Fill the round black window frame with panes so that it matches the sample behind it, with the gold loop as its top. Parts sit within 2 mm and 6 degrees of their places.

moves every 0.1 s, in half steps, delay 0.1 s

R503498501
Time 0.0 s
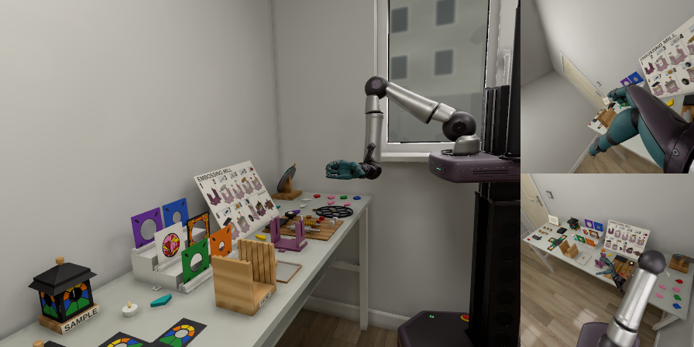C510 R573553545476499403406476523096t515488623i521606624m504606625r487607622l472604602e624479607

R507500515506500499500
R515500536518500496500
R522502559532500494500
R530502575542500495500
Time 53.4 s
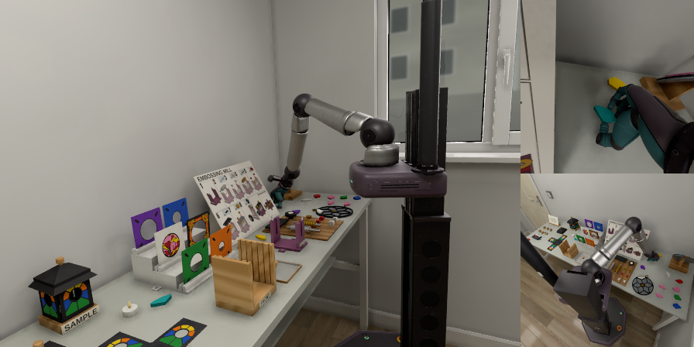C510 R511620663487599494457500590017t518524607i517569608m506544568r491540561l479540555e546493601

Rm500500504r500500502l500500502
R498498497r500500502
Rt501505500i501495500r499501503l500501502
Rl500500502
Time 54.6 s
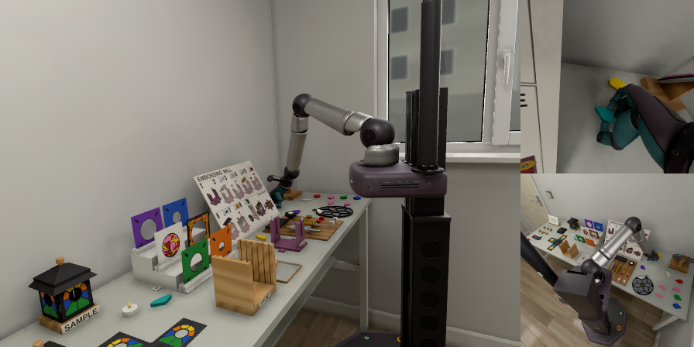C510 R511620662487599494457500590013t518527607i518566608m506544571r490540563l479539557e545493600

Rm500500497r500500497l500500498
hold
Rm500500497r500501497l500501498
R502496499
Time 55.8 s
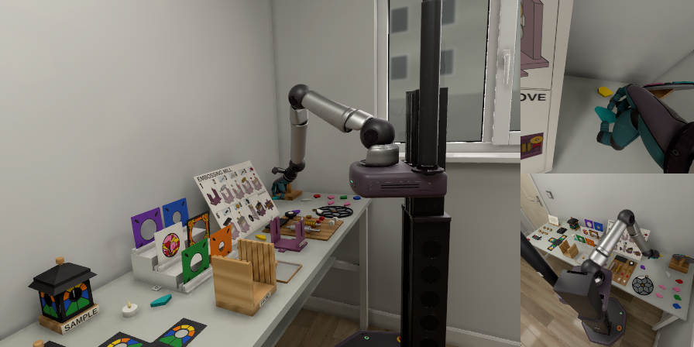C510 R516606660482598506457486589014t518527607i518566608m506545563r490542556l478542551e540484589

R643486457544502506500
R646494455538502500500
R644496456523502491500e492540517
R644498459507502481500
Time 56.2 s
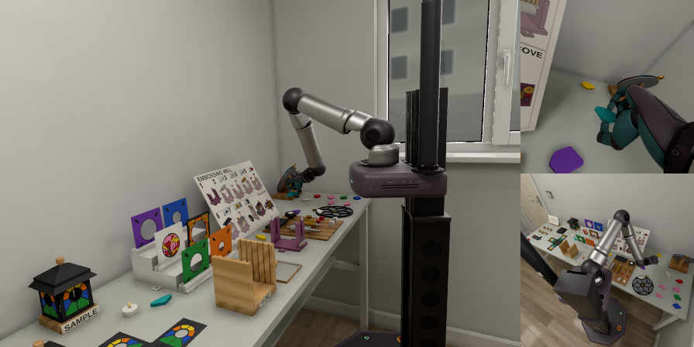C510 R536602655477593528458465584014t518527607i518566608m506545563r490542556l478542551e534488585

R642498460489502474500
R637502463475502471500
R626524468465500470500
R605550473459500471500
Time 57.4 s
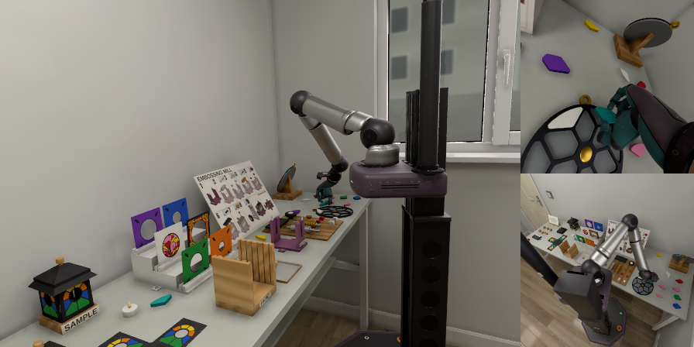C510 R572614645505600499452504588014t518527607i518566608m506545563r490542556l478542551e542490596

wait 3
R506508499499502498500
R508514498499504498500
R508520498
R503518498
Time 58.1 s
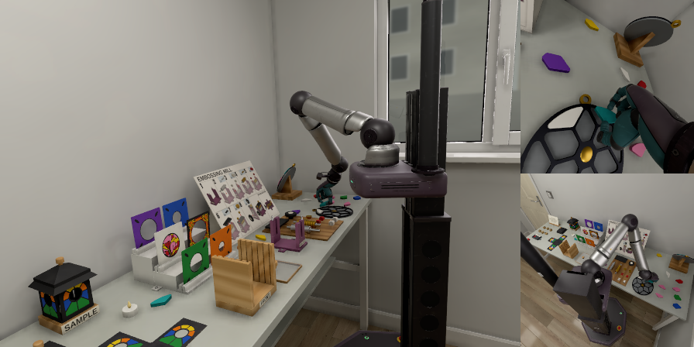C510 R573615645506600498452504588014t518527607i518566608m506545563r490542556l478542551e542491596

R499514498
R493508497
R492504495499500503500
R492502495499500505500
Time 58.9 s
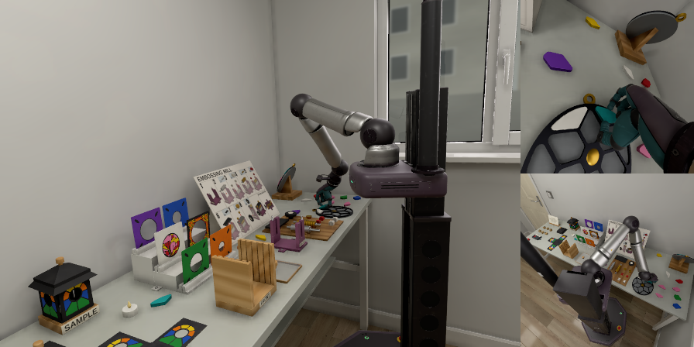C510 R571618644502600496453504588014t517527607i518566608m506545563r490542556l478542551e544493599

R504506500493500523500
Rt500504498i500495498r500501499
Rt500501499i500498499r500501500
Rt500499500i500501500r500499500
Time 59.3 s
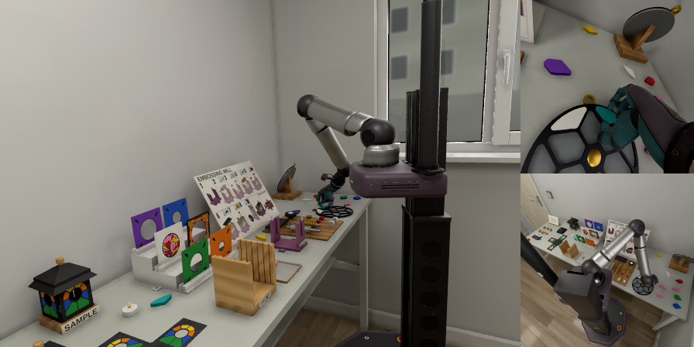C510 R571619644489599492453502588014t517527607i517566608m506545563r490542556l478542551e551494605

Rt500496500i500503500r500499500
Rt500494501i500506500
Rt499495500i499507500m500499505r500499504l501498504
Ri499504499m500498507l500499503
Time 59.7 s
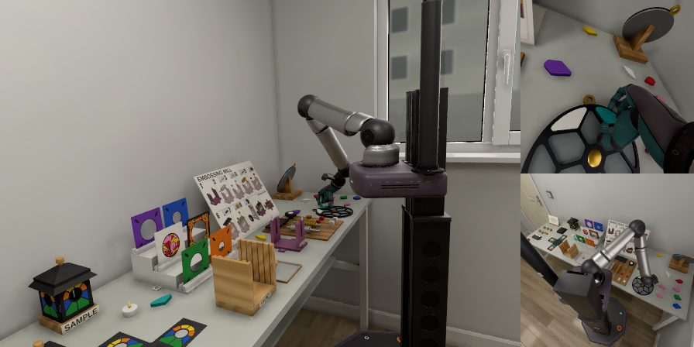C510 R571619644488599492453501588019t517523607i517569608m506545563r490542556l478542551e551494606

Rm500499508r500499507l501498505
Rm500500506l500500503
Rm500501504r500500504l500500503
Rl500500502
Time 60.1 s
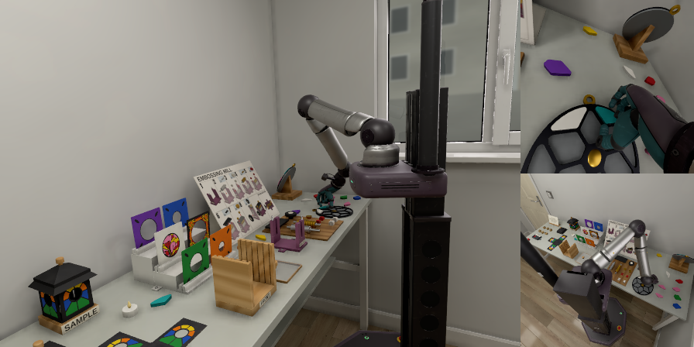C510 R571619644488599492453501588023t516520607i517573607m506543572r490540563l478540556e551494606

Rm500500501r500500502
Rm500500501l500500501
Rl500500501
hold
R502496499l501499501
R502482499
R500462500503502501500
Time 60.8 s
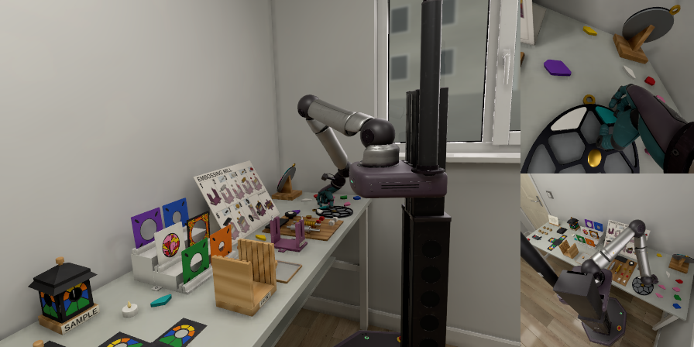C510 R571619644488599492453501588023t516520607i517573607m506544574r490540566l479539559e551494606

R497432507513506502500
R492410517525514503500e482438455
R484418543533520503500e473456456
R475440570538524505500
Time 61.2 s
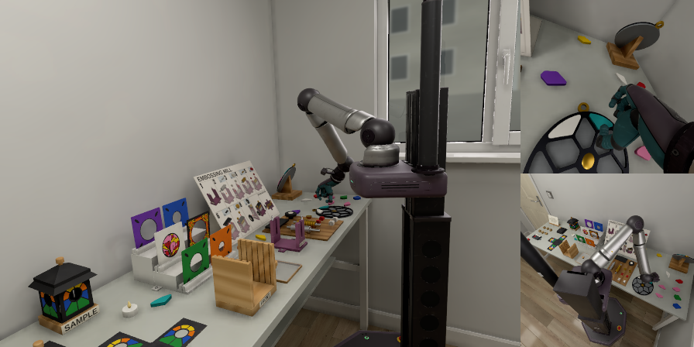C510 R571611646487599497455497589023t516520607i517573607m506544574r490540566l479539559e551488602

R468468593536524506500
R461484606535524507500
R458494612525524506500
R458498615514526503500
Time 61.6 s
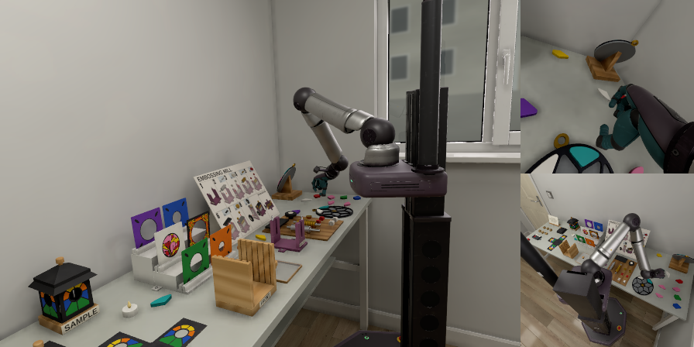C510 R566604661485597520468477592023t516520607i517573607m506544574r490540566l479539559e546487598

R455498619496526498500
R456502620481526493500
R458514615472526489500
R465530604470524486500
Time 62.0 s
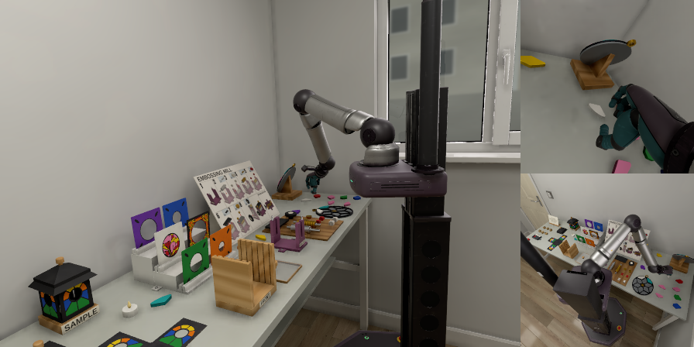C510 R559604679489598519480479596023t516520607i517573607m506544574r490540566l479539559e546489599

R475542578469526484500
R486548551472524484500
R496534524478518487500
R501518509
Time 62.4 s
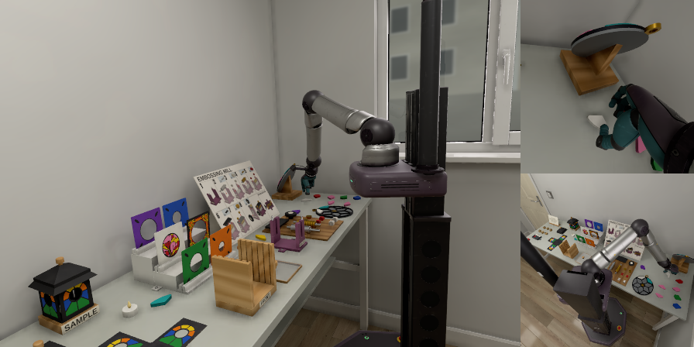C510 R555611690498600504492496600023t516520607i517573607m506544574r490540566l479539559e557490607

hold
hold
hold
hold
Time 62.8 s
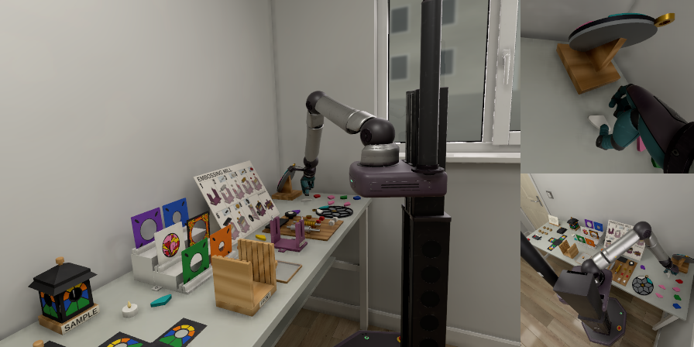C510 R555613691501600500495500600023t516520607i517573607m506544574r490540566l479539559e562491610

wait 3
R504512495501502502500
R507526493
R506538491
R506538494
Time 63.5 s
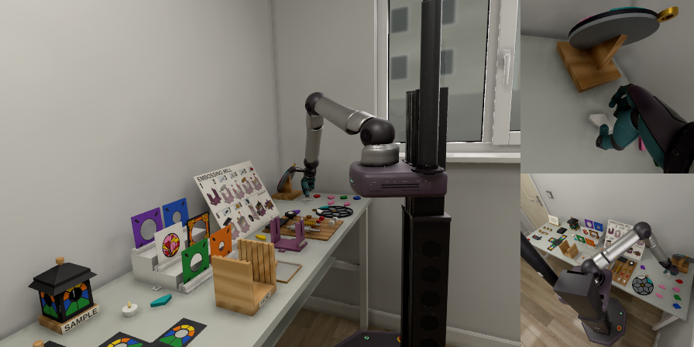C510 R555615691500600500495500600023t516520607i517573607m506544574r490540566l479539559e561492610

R504530495
R502520496
hold
hold
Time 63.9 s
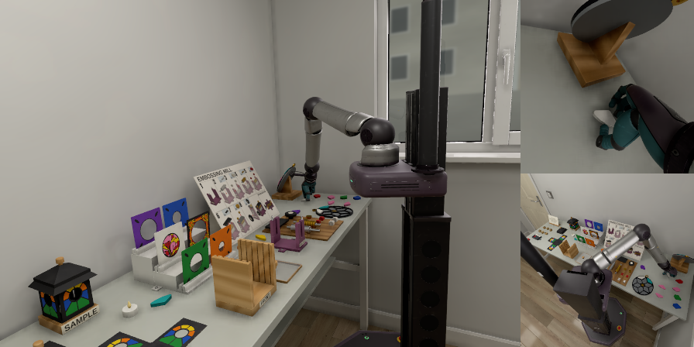C510 R556620690500600500496500600023t516520607i517573607m506544574r490540566l479539559e558497611

hold
Rt501506499i501495500
hold
Ri500495501
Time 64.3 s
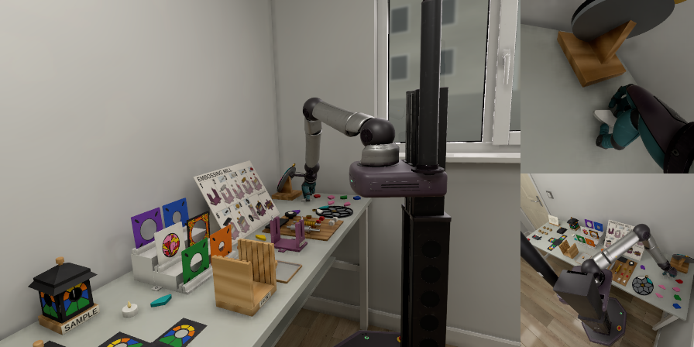C510 R556620690500600500496500600021t517521607i517572607m506544574r490540566l479539559e558497611

Rt500502500i500495500
Ri501495500
Rt499497500i500499499
Rt500500499i501498498m500500499r500500499l500500499
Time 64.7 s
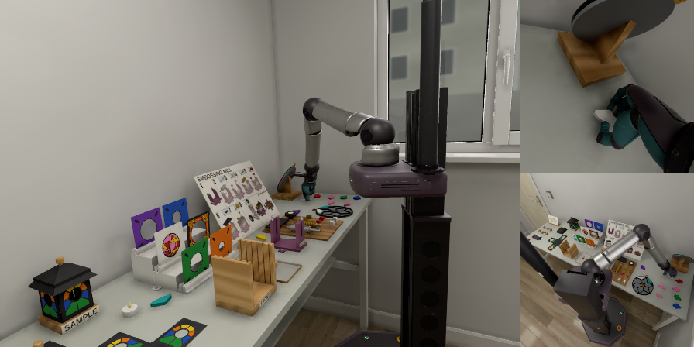C510 R556620690500600500496500600014t517525606i518566608m506544574r490540566l479539559e558497611

Rt500502499i500498498m500500497r500500497l500500498
Rt500503499i500496499l500500497
Rt500503500m500500497r500500497
Rt500503499i501494499m500500497r500500497l501501498
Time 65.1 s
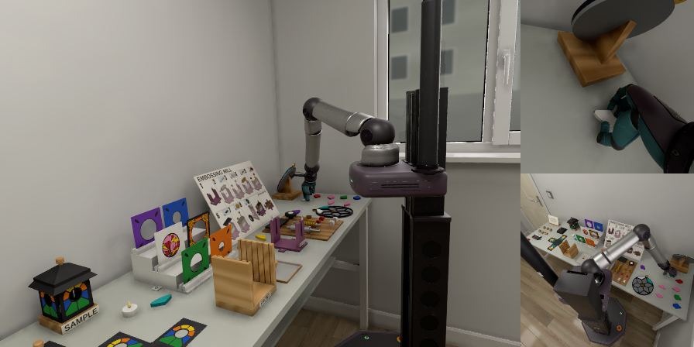C510 R556620690500600500496500600014t517526606i517566607m506544571r490540563l479539557e558497611

Rt500504498m500500497l501501498
Rt500505498i501493498m500500497r500500497l501501498
hold
Rt500504498m500500497r499500497l500500498
R502498499
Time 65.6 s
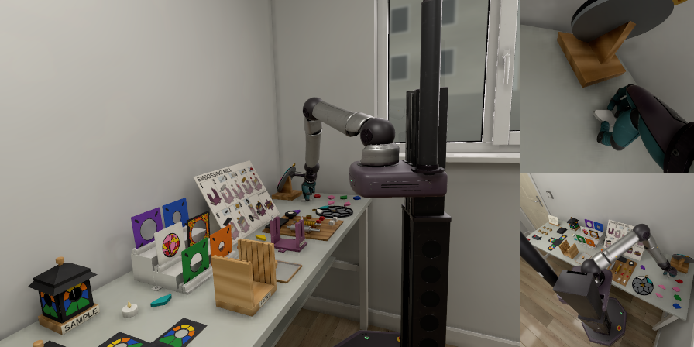C510 R556620690500600500496500600013t517526607i517566608m506544567r491540560l479540554e558497611

R502482496m500500497r500501498l500500498
R502462496503498501500
R505434492508488502500t500503498i501494497m500501498l500501499
R508416486517478501500t500501499i501496498r499502499e477446462
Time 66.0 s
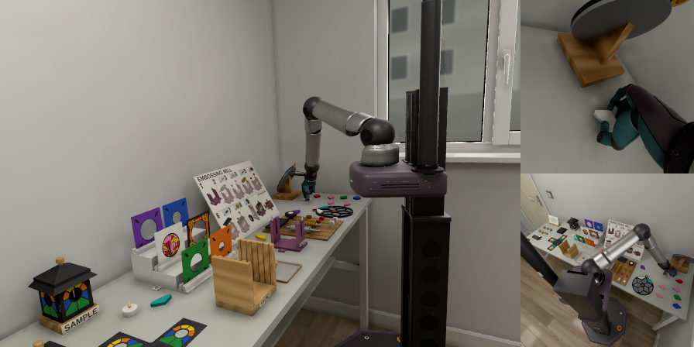C510 R556618690500600500496500600013t517526607i517565608m506544564r490541557l479540552e558496611

R515410474522466501500m500500501r499501500l500501501e461446449
R524414459525458499500m500500503r500501502l500500502e449458444
R536436440527454495500t499501499r500500502e449478451
R548460426529452494500m500500502e454498463
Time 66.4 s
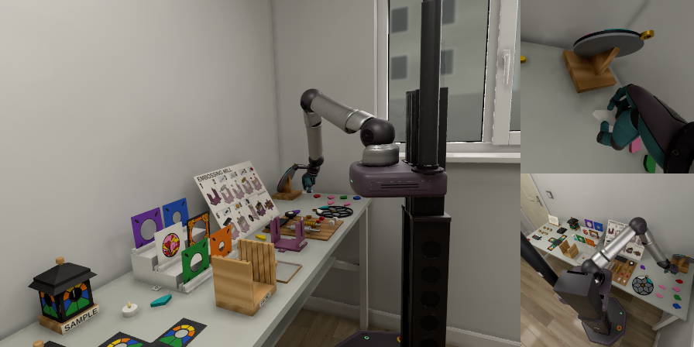C510 R557606688499600510481490598014t517526607i518565608m506544565r490542558l478541553e554488604

R557482416528454492500t499502498e459518476
R559492412529454489500t500503498i501495498m500500499e467530488
R560496410528454488500m500500498r500500499l500500499
R560498410527454486500t500504498i501494497r500501498l500501498
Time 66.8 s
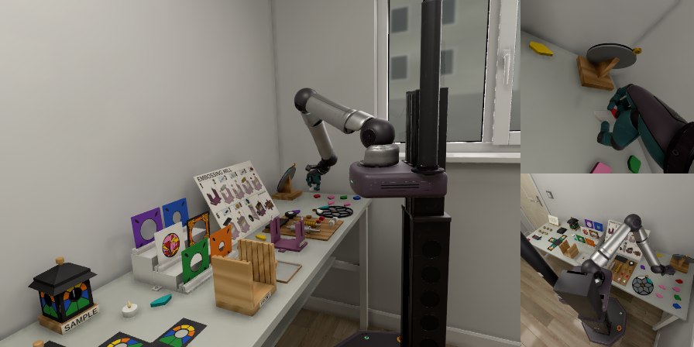C510 R565601677499597524457478588014t517526607i518565608m506544566r490542559l478541553e547488599

R561498411521454485500i501493497m500501498
R561500411516454483500r500501498
R559500412507454481500
R559500412502454480500m500500499
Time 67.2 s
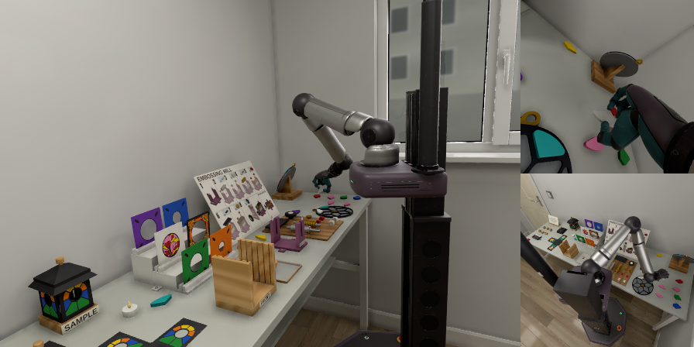C510 R574601664499593536436472571014t517526607i518565608m506545564r490543557l478542552e545493600

R558498415495454480500
R560498414489454481500e509524518
R559498417484454482500
R559500417482454483500
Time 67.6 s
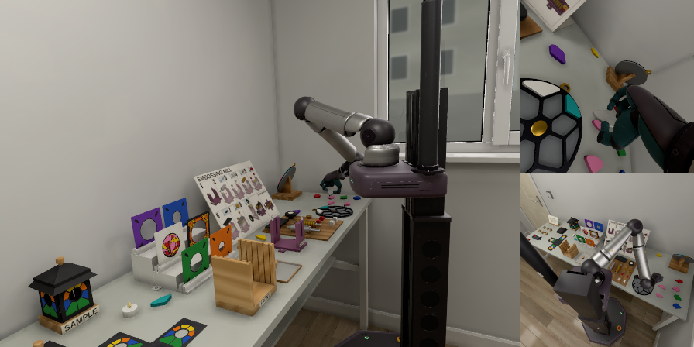C510 R582601651501594535418480554014t517526607i518565608m506545563r490543556l478542551e547496603

R561502416482454485500
R558510418484452489500
R550530429486452492500
R541554444487452494500
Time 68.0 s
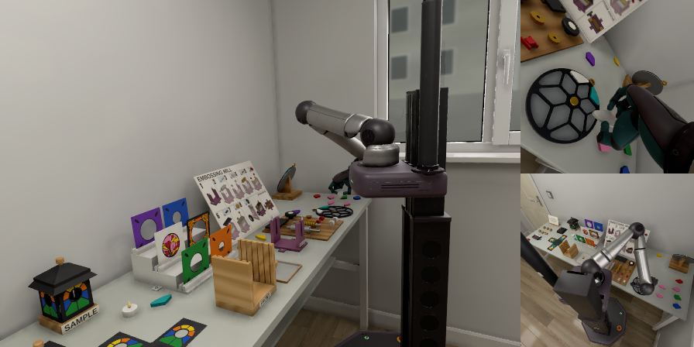C510 R591601638501596527406492533014t517526607i518565608m506545563r490543556l478542551e549501607

R527566464488454496500
R517566478487458498500t499502498i500495498
R508548490t499501499i500497499m500499501r500500501
R504528495496484500500m500499503r500499502l501499501
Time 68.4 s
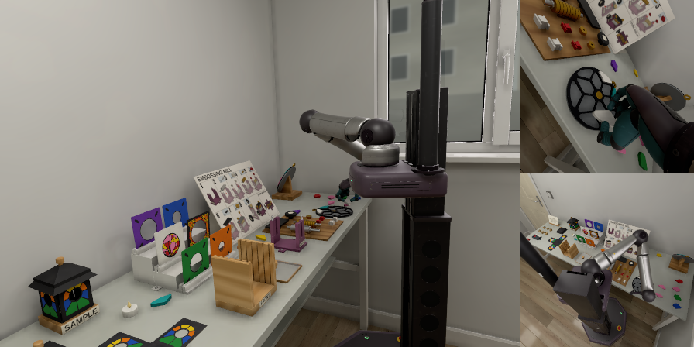C510 R596610631498598521401496509014t517526607i518565608m506545563r490543556l478542551e554511612

Rl501499502
Rm500500503r500499502
hold
hold
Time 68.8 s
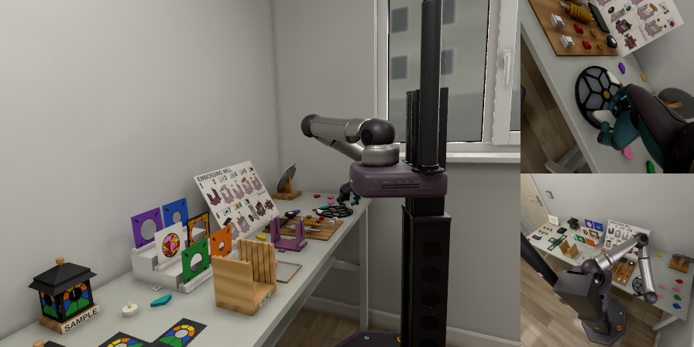C510 R597614631496598519400496502014t516526607i517565608m506544566r490542558l479541553e555515613

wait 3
R500506500498502497500
R500512500499502494500
R499518498
R499518498
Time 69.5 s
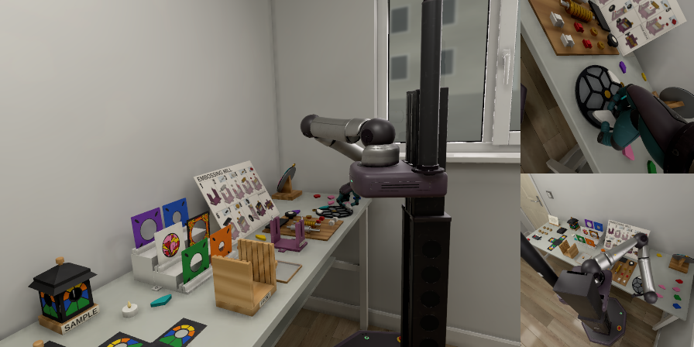C510 R597615631498598518400498503014t516526607i517565608m506544567r490542559l479541553e554515613

R501514495
R501508490
R503504489497500499500e497508499
R502502487495500499500e496508498
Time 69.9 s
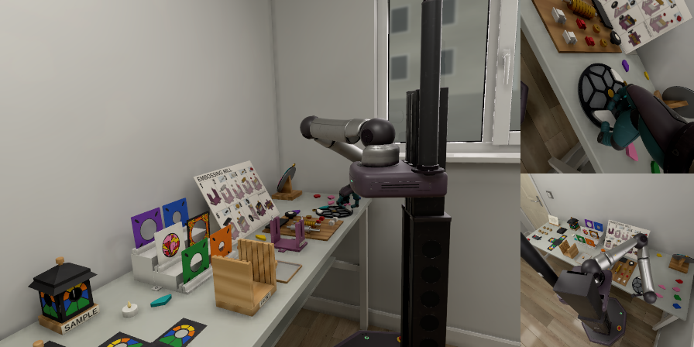C510 R597617630499598518400499503014t516526607i517565608m506544567r490542559l479541553e554517613

R502504492487500498500e493512497
R501506497479500496500
R501506502472500496500
R501506502471500494500
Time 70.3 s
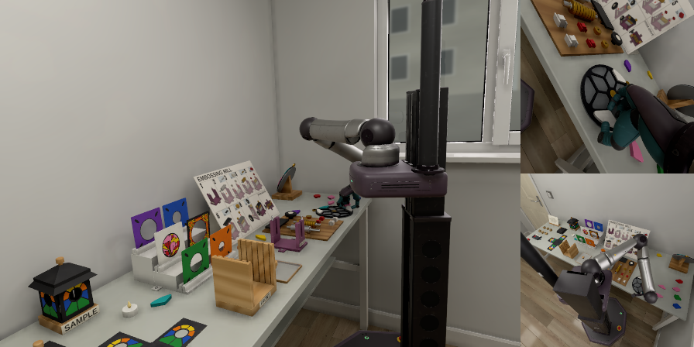C510 R597618629500599513400500503014t516526607i517565608m506544567r490542559l479541553e553518612

R501506502476500496500
Rt501501499l500500501
Rt500500499i500499500l500500501
Rt500499500i500501500l500500499
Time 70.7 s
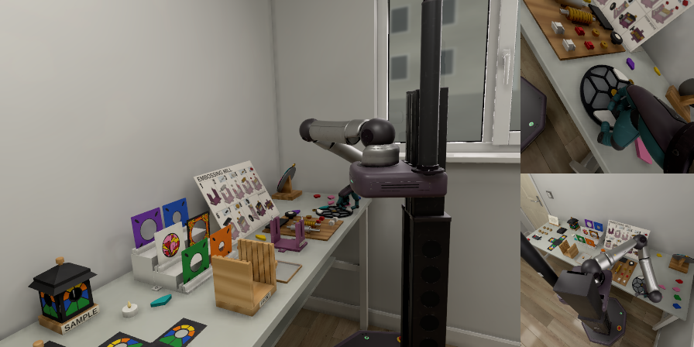C510 R597619629502600499400502503014t516526607i517565608m506544567r490542559l478541554e553519612

Rt499497500i499504500l500500499
Rt499494500i499506500
Rt500496500i499507500m500499503r500500502l501499502
Rm500499505l501498503
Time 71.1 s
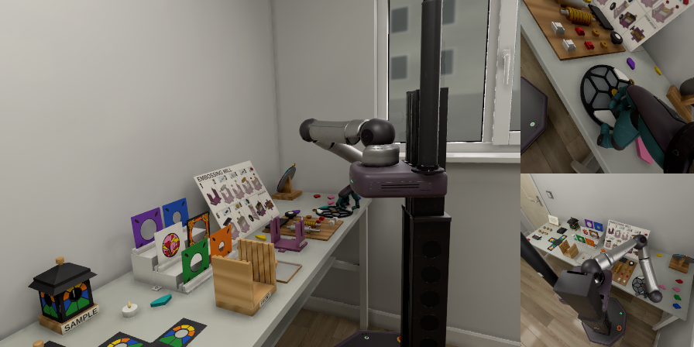C510 R597619629503600498400503503019t516523607i517569608m506544567r490542559l478541553e553520612

Ri500502500m500500505l500499502
Rm500500504r500500502l500500502
Rl500500502
Rr500500502
Rm500500501r500500502l500500502
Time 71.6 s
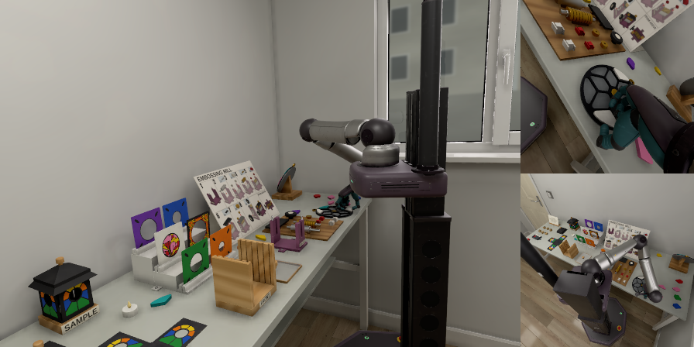C510 R597619629503600498400503503022t516521607i517573608m506543573r490541563l478539557e553520612

hold
Rr500500502l500500502
Rr500499501l501500501
R501496497r500499501
R502480499r500499501
R501462502
R504434510503510501500
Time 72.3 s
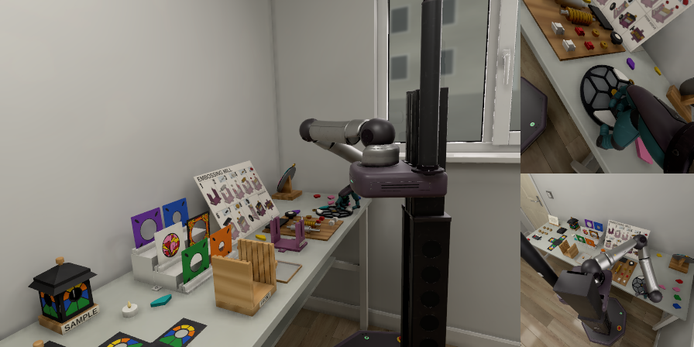C510 R597618629503600498400503503022t516521607i517573608m506543574r490540566l479539559e553519612

R505418523507522500500
R511428549512534500500
R516452577513542499500
R522476597515546498500e519478507
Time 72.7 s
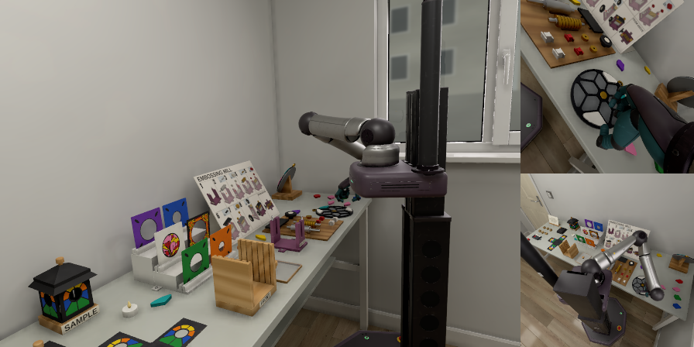C510 R597608632502600501401502512022t516521607i517573608m506543574r490540566l479539559e552511611

R524492607515548498500e521492511
R524504607517548497500e515502509
R521518600517548497500
R515536575516546495500
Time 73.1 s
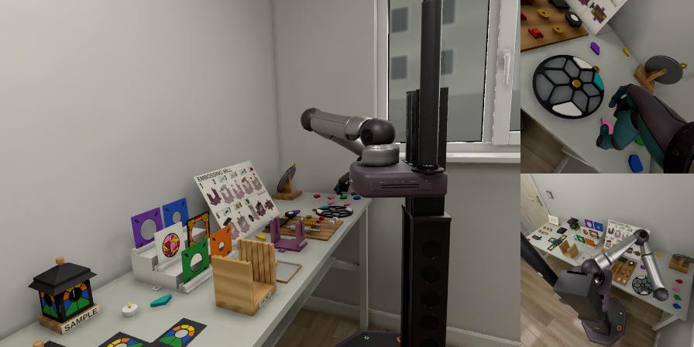C510 R601606648505600507406502535022t516521607i517573608m506543574r490540566l479539559e555508613

R509546549514540496500
R505538520510530496500
R501524506
hold
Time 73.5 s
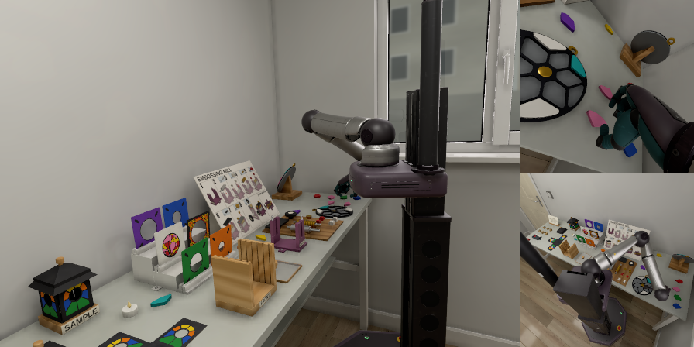C510 R603611658509599513416500555022t516521607i517573608m506543574r490540566l479539559e556511613

hold
R501500497502500499500
hold
hold
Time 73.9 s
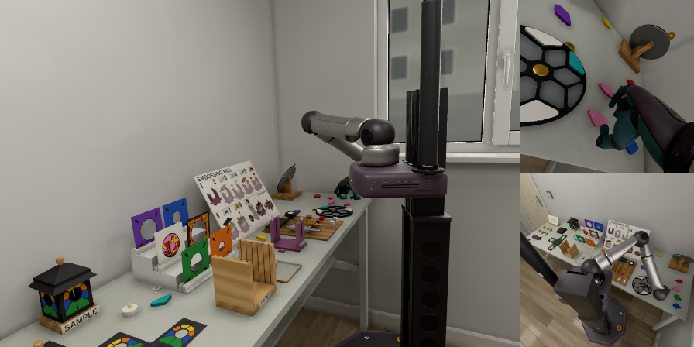C510 R603613658510599514418500558022t516521607i517573608m506543574r490540566l479539559e555511613

hold
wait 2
R503514498
R504528495500502500500
R506538494
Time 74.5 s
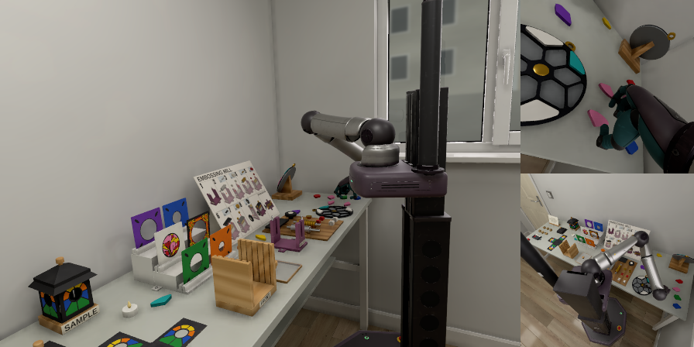C510 R603613658510598514418500558022t516521607i517573608m506543574r490540566l479539559e555511613

R504538495
R502530496
R502520499
R502510499
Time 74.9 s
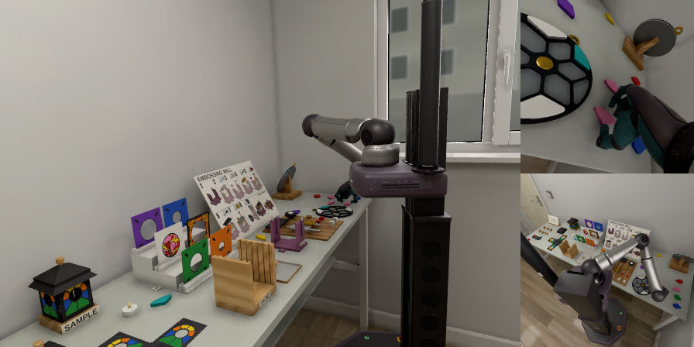C510 R603619658510599514419500558022t516521607i517573608m506543574r490540566l479539559e556515614

hold
R501502497
Rt501505500i500495500
hold
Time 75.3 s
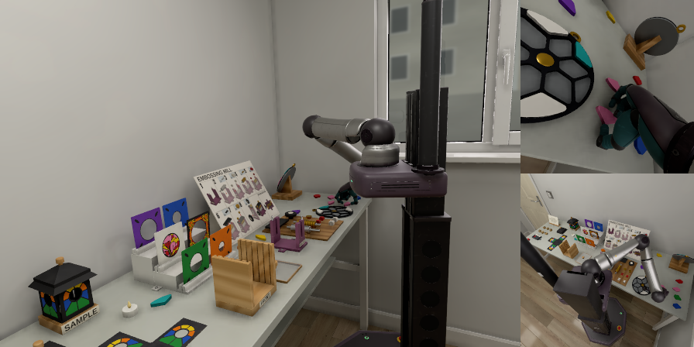C510 R603620658510598514419500558022t516521607i517573608m506543574r490540566l479539559e557516615

Ri501495500
Ri501495500
Rt500501500i500495500
Rt500502500i500495500
